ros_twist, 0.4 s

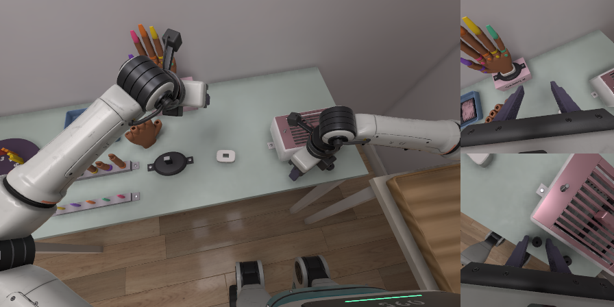R 426 -30 15, 0 0 -100, 54 -84 0, 44. L 590 268 181, 55 -11 -83, -19 -98 0, 70. Camera 214 187 642, 42 -2 -91, -7 -100 -2

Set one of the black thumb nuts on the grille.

right_twist: {linear: {x: 0.000, y: 0.000, z: 0.002}, angular: {x: 0.00, y: 0.00, z: 0.00}}
right_gripper: {position: 0.000}
left_twist: {linear: {x: 0.000, y: 0.000, z: 0.000}, angular: {x: 0.00, y: 0.00, z: 0.00}}
left_gripper: {position: 0.070}
